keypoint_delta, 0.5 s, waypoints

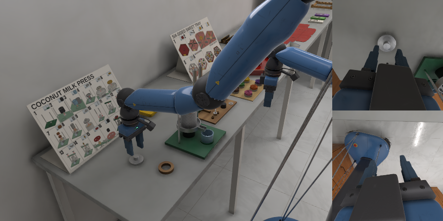R 406 661 1090, 0 100 0, 41 0 91, 61. L -160 724 879, 1 100 0, 65 -1 76, 44. Base. Camera 788, -3 54 84, 100 6 0

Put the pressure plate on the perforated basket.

R500500500 L499541499498500499499499499
